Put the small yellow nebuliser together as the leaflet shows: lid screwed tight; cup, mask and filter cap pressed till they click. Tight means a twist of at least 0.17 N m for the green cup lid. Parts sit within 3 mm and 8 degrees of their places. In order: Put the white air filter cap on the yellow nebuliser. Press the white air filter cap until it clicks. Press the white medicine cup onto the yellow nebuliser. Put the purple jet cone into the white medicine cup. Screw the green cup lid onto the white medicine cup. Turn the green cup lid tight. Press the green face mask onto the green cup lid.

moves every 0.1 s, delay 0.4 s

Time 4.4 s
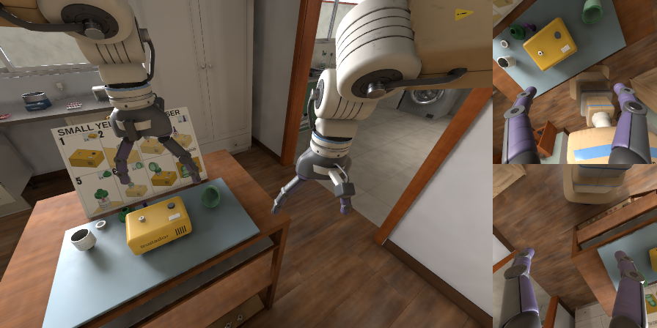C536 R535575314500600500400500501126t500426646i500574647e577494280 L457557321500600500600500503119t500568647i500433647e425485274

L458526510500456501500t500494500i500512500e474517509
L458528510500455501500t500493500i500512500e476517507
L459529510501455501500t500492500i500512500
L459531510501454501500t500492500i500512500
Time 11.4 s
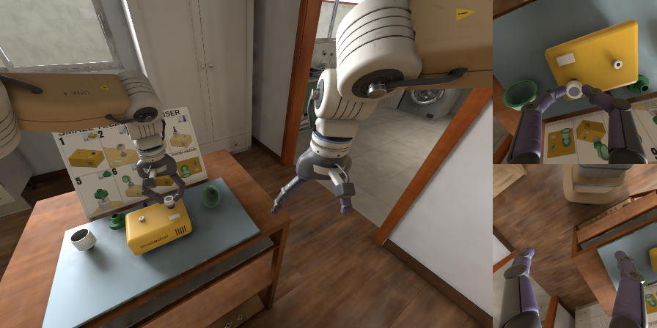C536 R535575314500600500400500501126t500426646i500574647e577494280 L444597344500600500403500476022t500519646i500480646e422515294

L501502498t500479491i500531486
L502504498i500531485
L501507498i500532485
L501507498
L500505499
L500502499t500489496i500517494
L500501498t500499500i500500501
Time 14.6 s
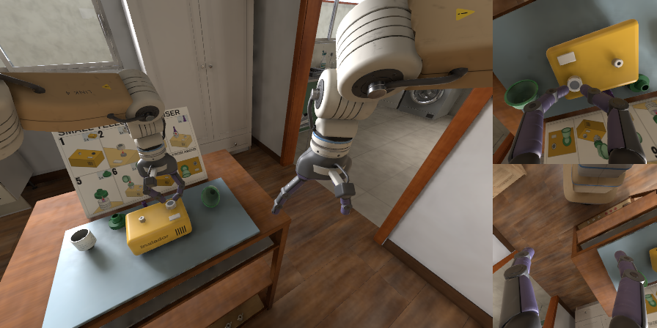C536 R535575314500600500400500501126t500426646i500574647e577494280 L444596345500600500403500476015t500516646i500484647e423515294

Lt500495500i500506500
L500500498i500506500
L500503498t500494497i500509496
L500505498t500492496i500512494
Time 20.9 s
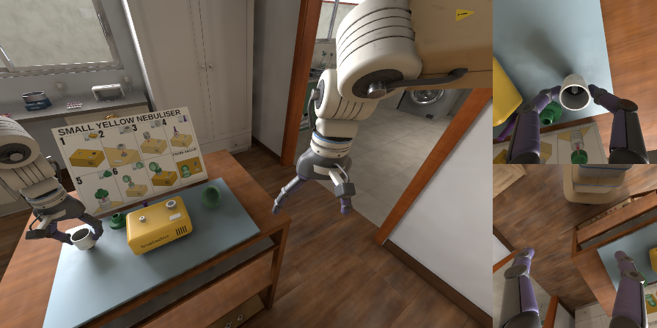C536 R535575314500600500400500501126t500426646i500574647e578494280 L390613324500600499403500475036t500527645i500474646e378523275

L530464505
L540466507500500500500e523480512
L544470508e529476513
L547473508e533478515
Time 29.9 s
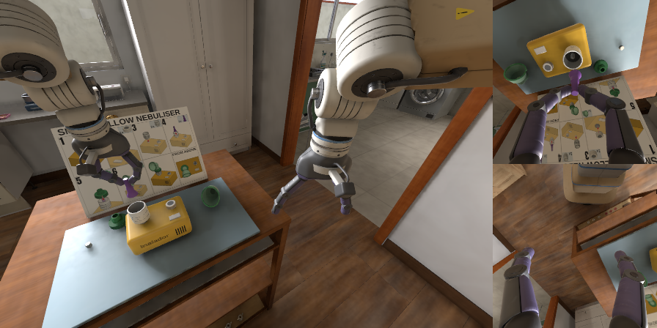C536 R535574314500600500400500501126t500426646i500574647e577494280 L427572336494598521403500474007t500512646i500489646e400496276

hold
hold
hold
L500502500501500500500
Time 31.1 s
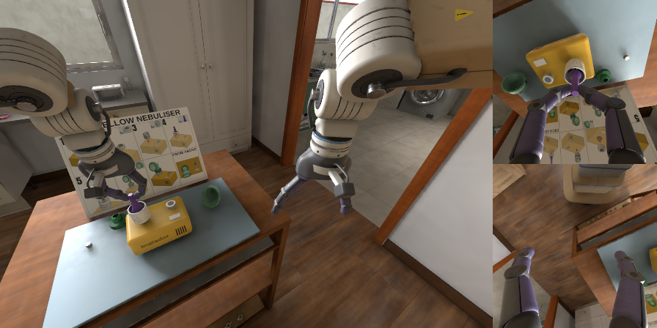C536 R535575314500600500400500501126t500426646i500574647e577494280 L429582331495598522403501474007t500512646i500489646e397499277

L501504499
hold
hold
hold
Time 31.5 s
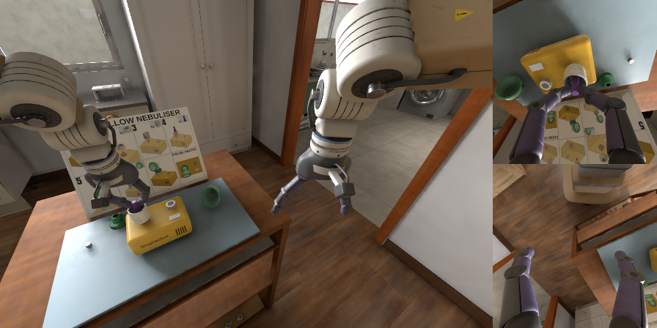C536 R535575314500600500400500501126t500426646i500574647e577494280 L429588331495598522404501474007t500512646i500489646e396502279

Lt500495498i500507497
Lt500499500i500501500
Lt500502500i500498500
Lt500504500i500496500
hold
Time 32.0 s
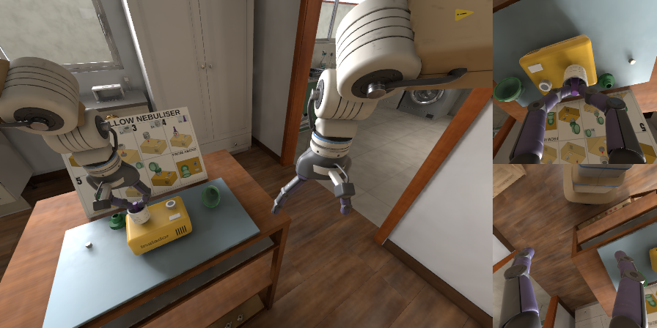C536 R535575314500600500400500501126t500426646i500574647e577494280 L429589331496598522403501474007t500512646i500489646e396503279

hold
hold
Lt500501500
L500495499t500507500i500495500
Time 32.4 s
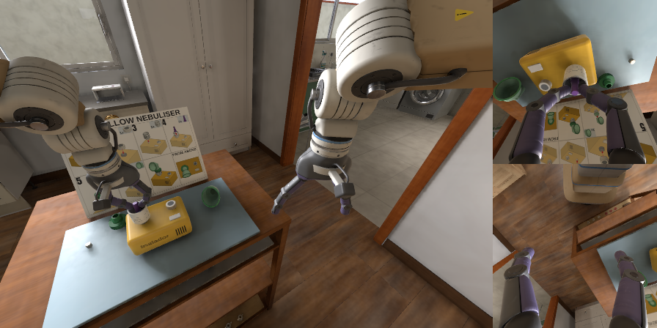C536 R535575314500600500400500501126t500426646i500574647e577494280 L429588331496598522403501474013t500515646i500486647e396503279

L500487499t500508500
L493482502499494500500i500495500
L481482507496485499500t500502500
L468494513493475498500t500510500i500488500
L461510516492470496500t500518500i500481500e507513514
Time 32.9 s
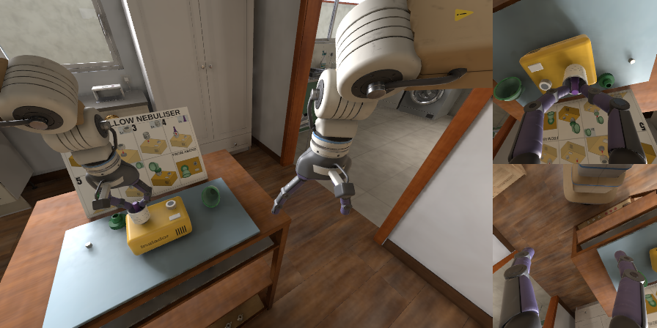C536 R535575314500600500400500501126t500426646i500574647e577494280 L429588331496598522403501474017t500517646i500484646e396503279

L460524517493469495500t500516500e506521518
L460532516494470495500
L465536513495474496500i500495500
L471539510496478496500
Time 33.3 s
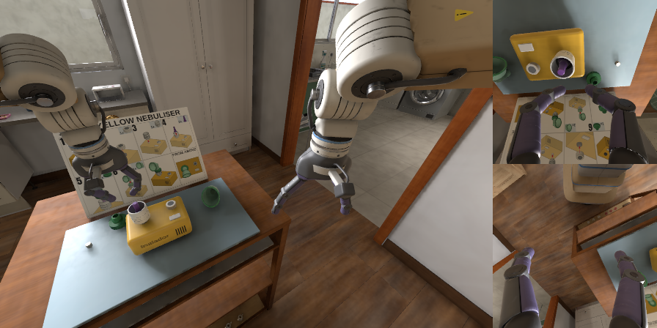C536 R535575315500600500400500501126t500426646i500574647e577494280 L420584336494599513413501451036t500527646i500475647e397502279

L480535507498484498500
L490527503500492499500
L498515501501497500500
L500507499
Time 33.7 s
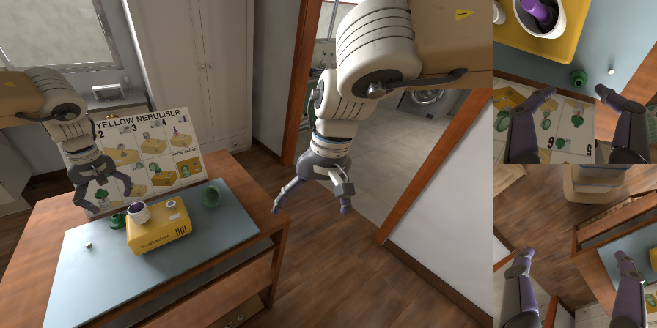C536 R535575314500600500400500501126t500426646i500574647e578494280 L404597342498600502439500420063t500540646i500461647e399512286

hold
L501500498
hold
hold
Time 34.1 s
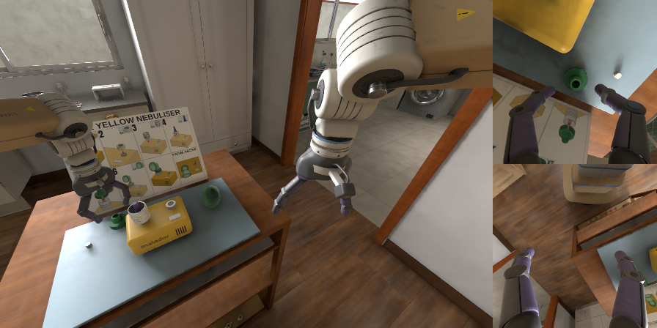C536 R535575314500600500400500501126t500426646i500574647e578494280 L400608344500600500449500414063t500540646i500460647e399521290

L501502497
L500506497500501500500
L500513497
L500517498
L501517498e502520505
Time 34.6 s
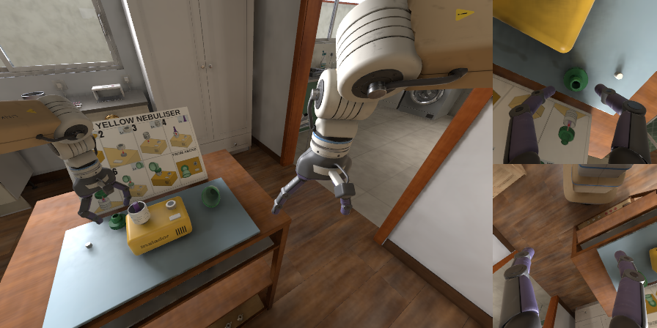C536 R535575314500600500400500501126t500426646i500574647e578494280 L400608344500600500449500414063t500540646i500460647e399522290

L501514499t500495500i500505500
L501510498
L501505498t500495500i500505500
Lt500495500i500505500
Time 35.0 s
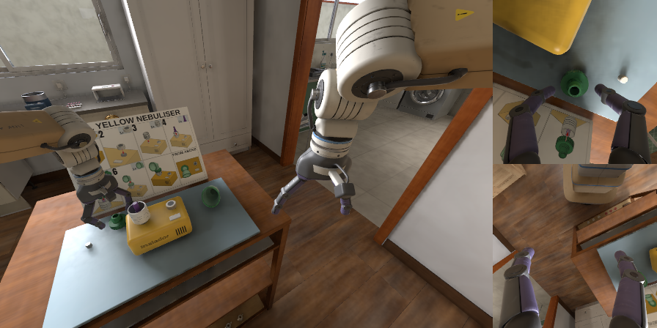C536 R535575314500600500400500501126t500426646i500574647e578494280 L400614343500600500448500414063t500540646i500460647e398525290

Lt500495500i500505500
Lt500495500i500505500
Lt500499500i500501500
Lt500495499i500509498
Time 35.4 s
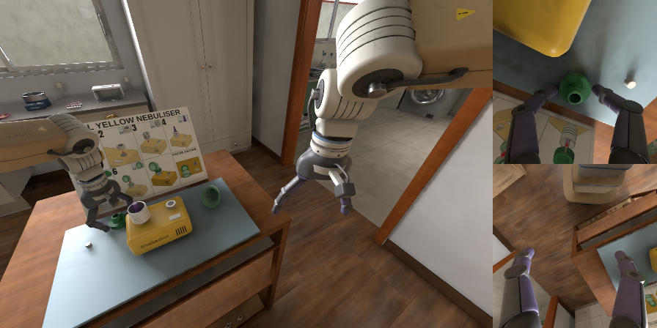C536 R535575314500600500400500501126t500426646i500574647e578494280 L400619343500600500448500414054t500535646i500465647e397530291

L501495498t500489498i500517496
L501489498t500485496i500523493
L502476498500499500500i500521494
L504463497500498500500t500484496i500522494
L508454496500497500500
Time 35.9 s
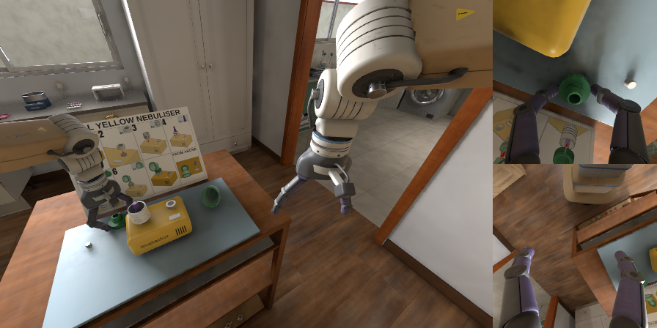C536 R535575314500600500400500501126t500426646i500574647e578494280 L400619343500600500448500414048t500532646i500468647e397530291

L512450494499495500500
L517451492499492500500e513471496
L523453490499489500500e515466493
L528458487499486500500e516467492
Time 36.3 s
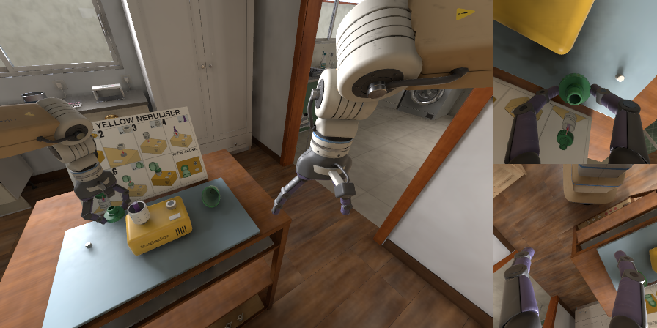C536 R535575314500600500400500501126t500426646i500574647e578494280 L400610343500600501449500414046t500531646i500469646e397525290

L532463486499484500500e516473492
L534470485499483500500e516477493
L535477485500483500500e515481494
L533487486500483499500e511487496
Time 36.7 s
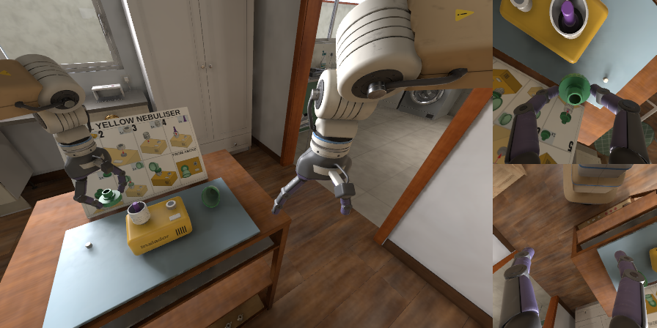C536 R535575314500600500400500501126t500426646i500574647e578494280 L408589340500600500461500408046t500531646i500469646e400512287

L531496487499484499500e509493499
L522504490499489499500e506499502
L513509494500494500500
L505509497
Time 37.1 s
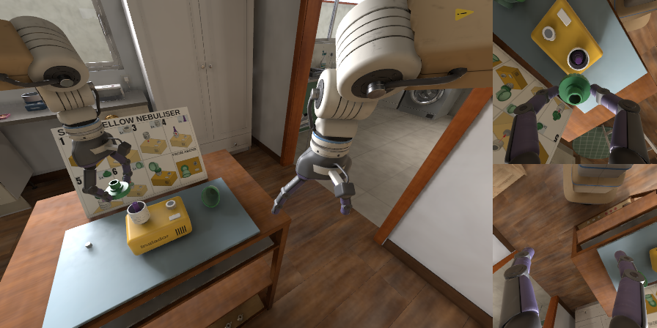C536 R535575314500600500400500501126t500426646i500574647e577494280 L421577335499600501485500401046t500531646i500469646e404501282

L501504498500499499500
L500501498
hold
hold
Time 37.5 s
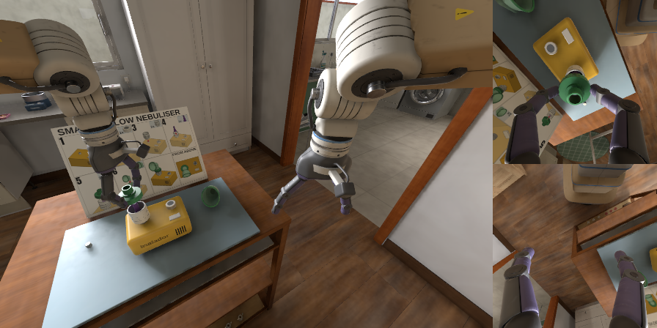C536 R535575314500600500400500501126t500426646i500574647e577494280 L429580332500600500499500400046t500531646i500469646e406499282

hold
L501502499
L500506499499500501500
L500510499
L501514499
L501515498
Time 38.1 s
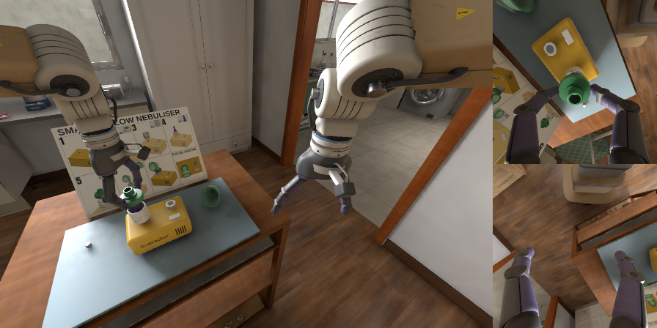C536 R535574314500600500400500501126t500426646i500574647e577494280 L429581332501600500499500400046t500531646i500469646e405500282

L500513498
L500508499
L501504499500503500500
L501501499500515500500
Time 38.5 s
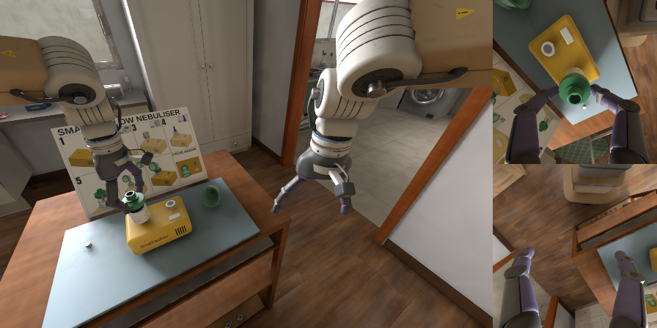C536 R535574314500600500400500501126t500426646i500574647e577494280 L429585332500600499499499400046t500531646i500469646e405503284

L501500499500530500500
L500500499500543500500
L500500499500552500500
L500500499501557500500e501501502
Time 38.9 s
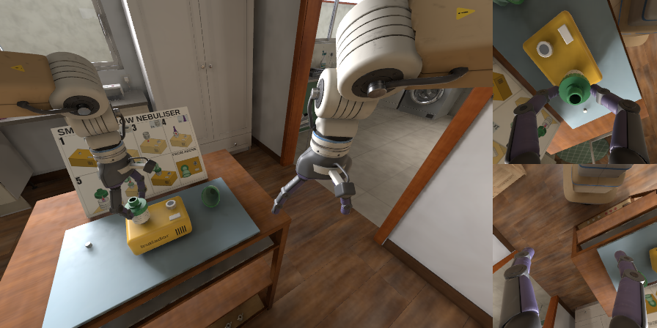C536 R535574314500600500400500501126t500426646i500574647e577494280 L429589332500600498498498400046t500531646i500469646e404505285

L501500499501557500500
L500500499500557500500e501503502
L501500499500558500500e501504503
L501500499500558500500
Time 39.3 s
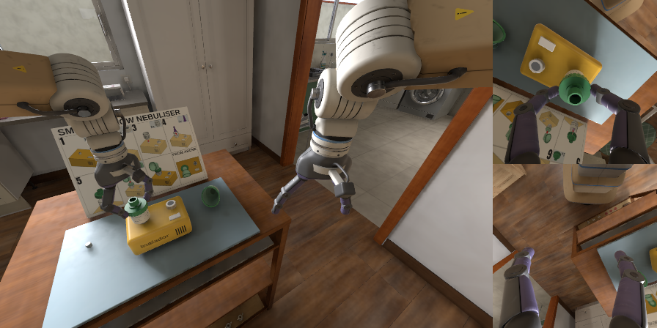C536 R535575314500600500400500501126t500426646i500574647e577494280 L429589332499600499454498411046t500531646i500469646e406503285

L501500499500558500500e501501502
L501500499500557500500
L501500499500557500500e500504502
L501500499501558500500
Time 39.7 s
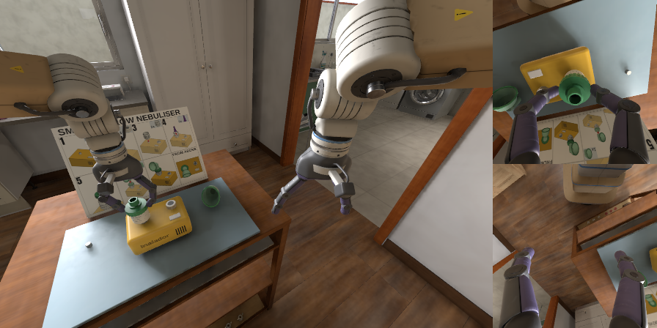C536 R535575314500600500400500501126t500426646i500574647e577494280 L429590332499600500402499482046t500531646i500469646e405504285

L501500499500558500500e500503502
L501500499500557501500
L501500499500558500500e500504503
L501500499500558500500
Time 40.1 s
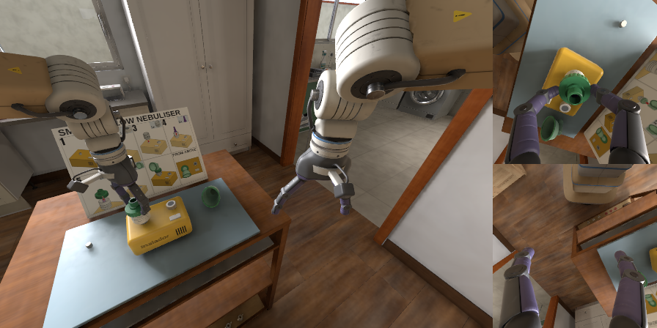C536 R535575315500600500400500501126t500426646i500574647e577494280 L429590332499600501419499559046t500531646i500469646e404504284

L501500499500559500500e500504502
L501500499500558500500
L501500499500557500500e501503502
L501500499500558500500e501504503
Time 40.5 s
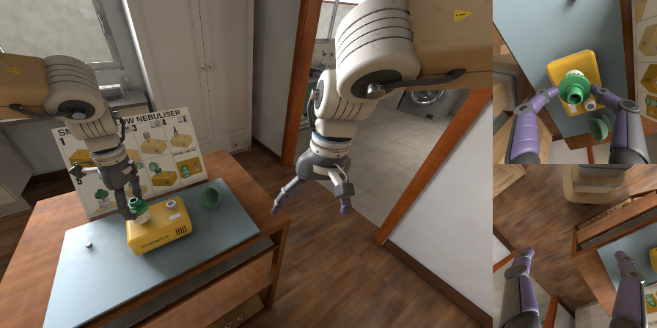C536 R535575315500600500400500501126t500426646i500574647e577494280 L429590332500600501487499599046t500531646i500469646e403504284

L501500499500557500500
L501500499500558500500e503502503
L501500498500558500500
L501500499500558500500e503503503
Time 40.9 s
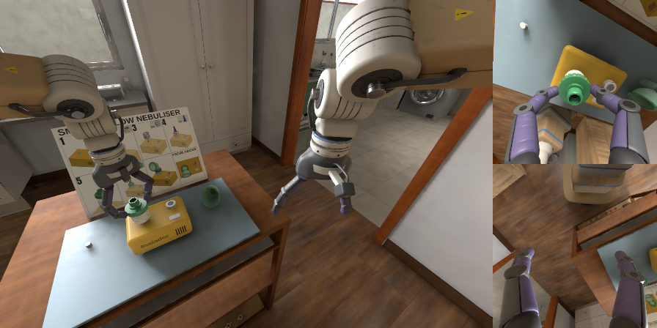C536 R535575314500600500400500501126t500426646i500574647e577494280 L429590332501600501564499577046t500531646i500469646e403504284

L501500499500557500500
L500500499500551500500
L500500498500541500500
L500500499500524500500
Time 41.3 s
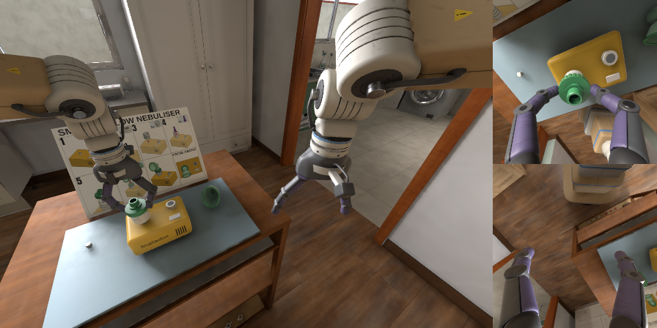C536 R535575314500600500400500501126t500426646i500574647e577494280 L429590332501600500600499506046t500531646i500469646e404504284

hold
hold
hold
Lt500492498i500511498
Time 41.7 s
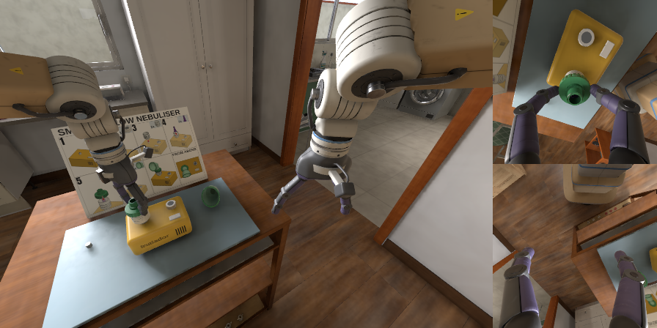C536 R535575314500600500400500501126t500426646i500574647e577494280 L429590332501600499580499440046t500531646i500469646e405503284

Lt500499500i500501500
Lt500502500i500498500
Lt500504500i500496500
Lt500504500i500496500
hold
Lt500502500
L501498498
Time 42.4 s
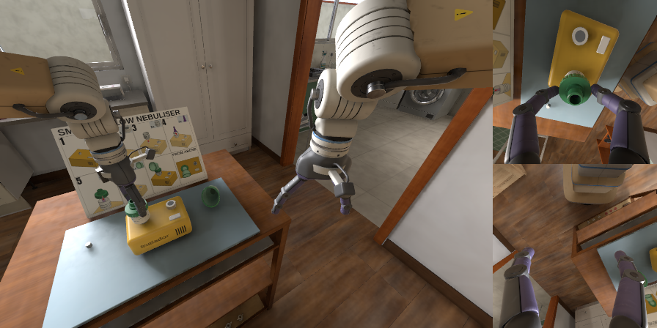C536 R535575314500600500400500501126t500426646i500574647e577494280 L429590332501600499575499434049t500533646i500467646e405503284

L501498498500492500500t500502500i500497500
L501499498500479500500t500502500
L500499499500464500500
L500499499500453500500
L501499499500446500500
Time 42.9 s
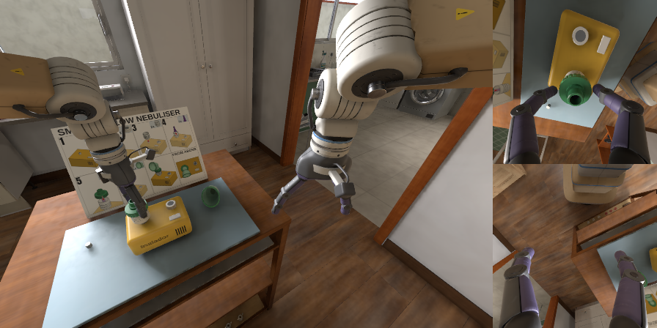C536 R535575314500600500400500501126t500426646i500574647e577494280 L429590332501600499575499434056t500537646i500464646e405503284

L501499499500444501500
L501498498500443501500
L501498498500445501500e500504502
L501499498500444500500e502500501
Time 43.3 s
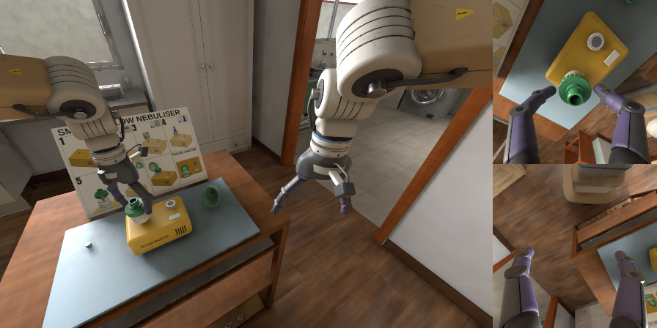C536 R535575314500600500400500501126t500426646i500574647e577494280 L429590332501600499597499475060t500539646i500462646e403505284

L501499499500444500500e503499501
L501498499500444501500
L501498499500445501500e503501502
L500499498500444500500
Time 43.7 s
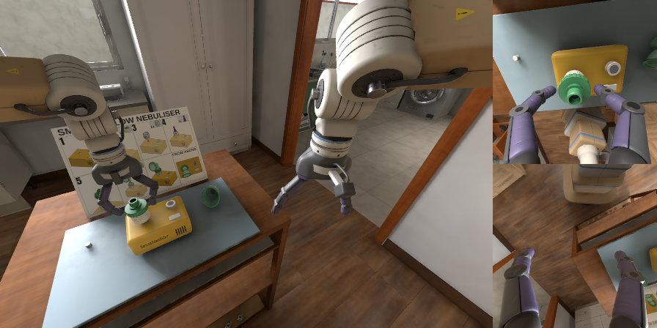C536 R535575314500600500400500501126t500426646i500574647e577494280 L429590332501600500585499552061t500539646i500462646e402508285

L500499498500445500500e503499501
L501499498500444500500
L501498498500445500500e504499501
L501499498500444500500
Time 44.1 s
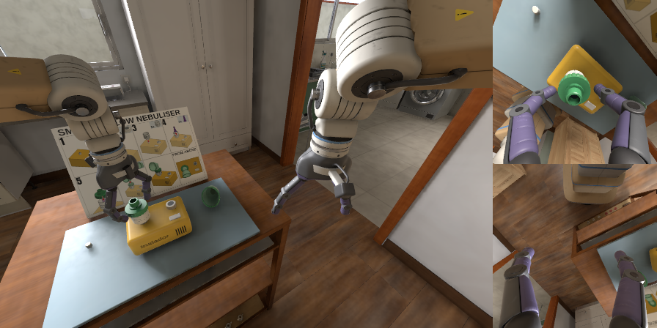C536 R535575314500600500400500501126t500426646i500574647e577494280 L429591332500600500521500598061t500539646i500462646e402508286

L501498499500443500500e505499502
L501498499500444500500
L501498498500444500500e504499501
L500499498500449500500t500495500i500505500
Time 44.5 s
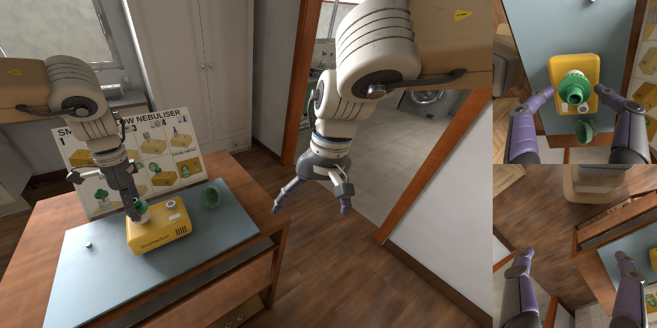C536 R535575314500600500400500501126t500426646i500574647e577494280 L429591332500600500445500584061t500539646i500462646e402508285

L500499499500456500500e503499501
L500499499500469500500t500495500
Lt500495500i500505500
L501499498500496500500t500495500i500505500
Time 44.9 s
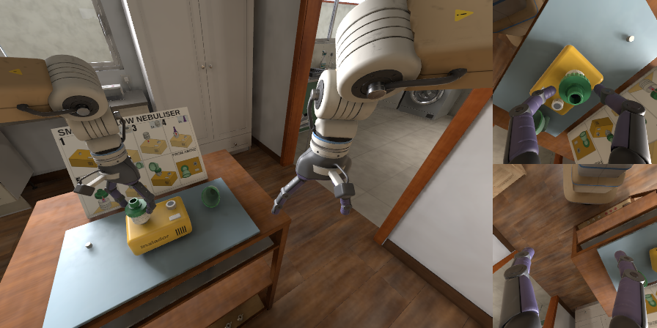C536 R535575314500600500400500501126t500426646i500574647e577494280 L429591332500600500404500528061t500539646i500462646e402508286

Lt500501500i500501500
L501499498500505500500t500493498i500510498e504498500
L501499499500515500500t500485496i500521495e506496500
L501499499500530500500t500479494i500530491
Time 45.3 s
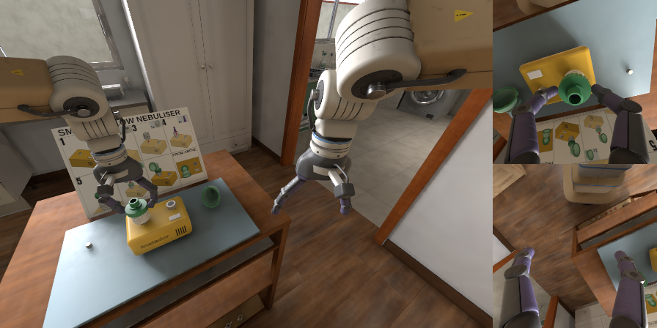C536 R535575314500600500400500501126t500426646i500574647e577494280 L429591332500600500404500473051t500534646i500466646e402508286

L501499499500546500500
L501499498500556500500t500479494i500529491
L501498498500559500500
L501498499500561500500e501502502
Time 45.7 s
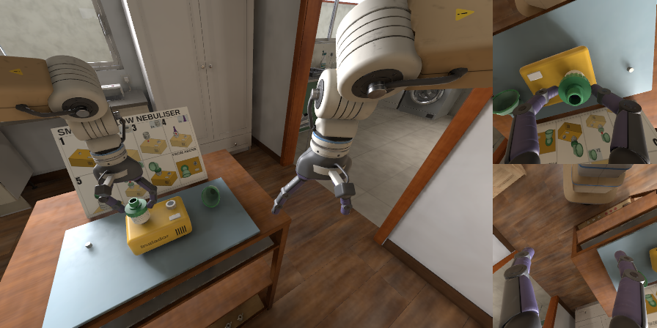C536 R535575314500600500400500501126t500426646i500574647e577494280 L429591332500600500402499481047t500532646i500468646e403506285

L501499499500561500500
L500499498500561500500e501503502
L501498498500561500500
L501499499500562500500e502502502
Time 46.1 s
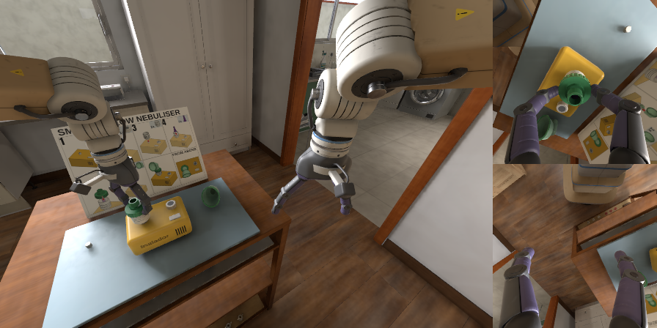C536 R535575314500600500400500501126t500426646i500574647e577494280 L429591332500600500414500552046t500531645i500469646e404504284

L500499499500561500500e501504503
L500499499500561500500
L501499498500561500500e502501502
L501498498500561500500
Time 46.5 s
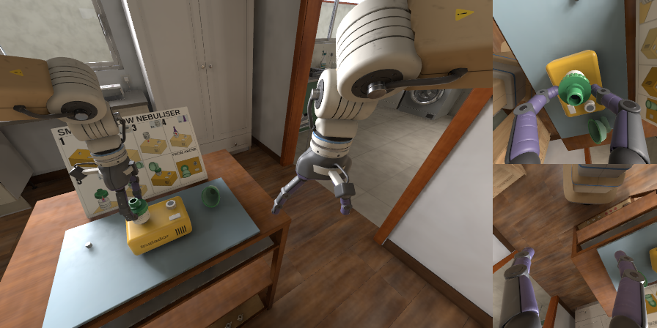C536 R535575314500600500400500501126t500426646i500574647e577494280 L429591332500600500484500599046t500531646i500469646e404504284

L500499499500561500500e501503502
L500499499500561500500
L500499499500561500500e501503502
L500498499500555500500
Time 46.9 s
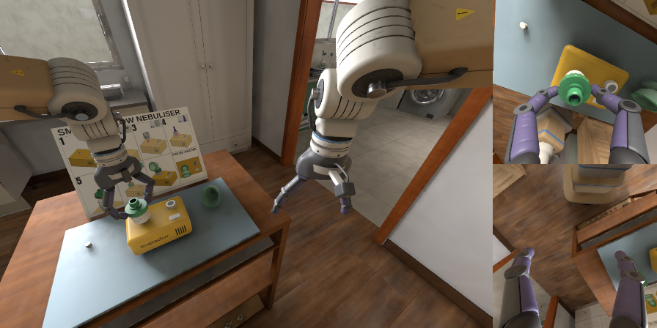C536 R535575314500600500400500501126t500426646i500574647e577494280 L429591332500600500565500576046t500531645i500469646e404504285

L500499499500547500500
L501499499500537500500
L501498499500528500500
L501498499500521500500
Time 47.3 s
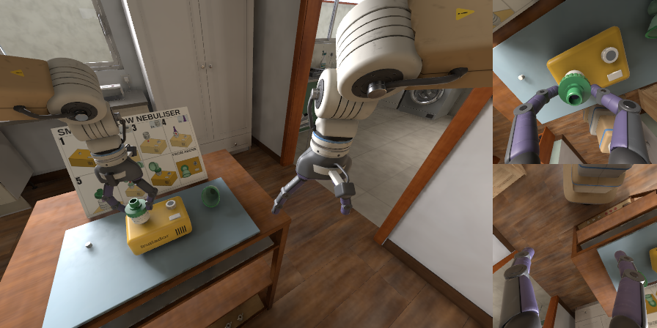C536 R535575314500600500400500501126t500426646i500574647e577494280 L429591332500600500600500499046t500531645i500469646e404504285

L500498499500515500500
L500498498500509500500
hold
hold
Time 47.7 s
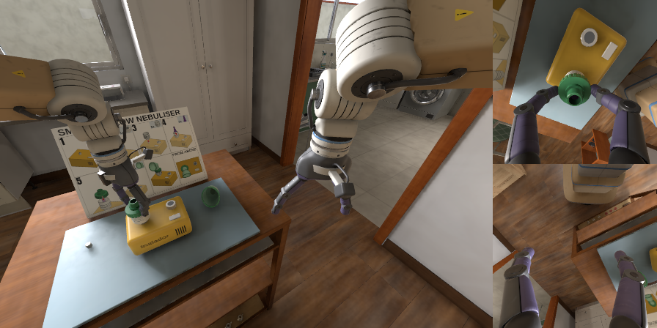C536 R535575314500600500400500501126t500426646i500574647e577494280 L429591332500600500584500446045t500531645i500469646e405503284

hold
Lt500489498i500515497
Lt500499500i500501500
Lt500502500i500498500
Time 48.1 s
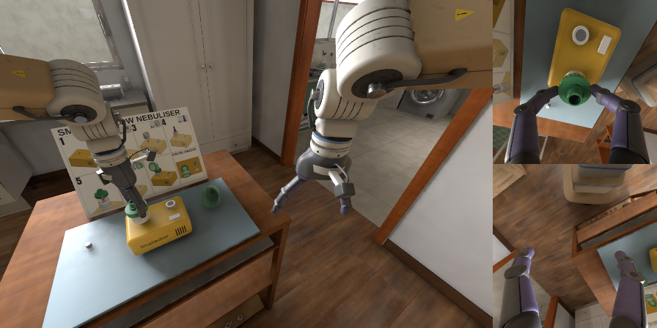C536 R535575314500600500400500501126t500426646i500574647e577494280 L429591331500600500576500435045t500531645i500469646e405502284

L501499499t500504500i500496500
hold
L501499499500501500500
Li500498500
Lt500501500
L500494498t500506500i500494500
L500487498
